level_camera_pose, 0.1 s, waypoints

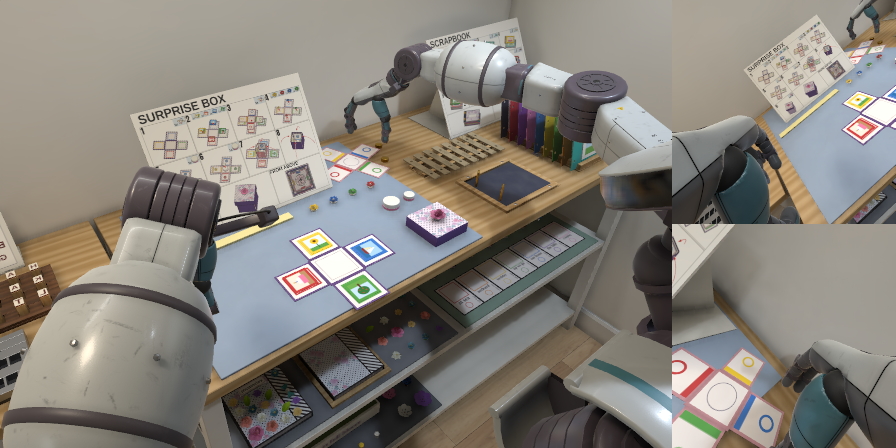R 92 662 1305, 0 100 1, -83 0 55, 91, tips 21 2 153, 30 111 154, 6 115 154. L -198 519 520, 0 100 0, 45 0 -89, 35, tips 23 -20 140, 23 -96 142, 9 -54 93. Base. Camera 1548, 0 61 79, 100 0 0
R523666576500600501417500555091t500500500i500500500m500500500 L451630380500600500545500411035t500500500i500500500m500500500 B500500500

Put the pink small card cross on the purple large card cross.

R523667576500600501417499556083t500504500i500497500m500498500 L451630380500600500544500410034t499499500m500500499
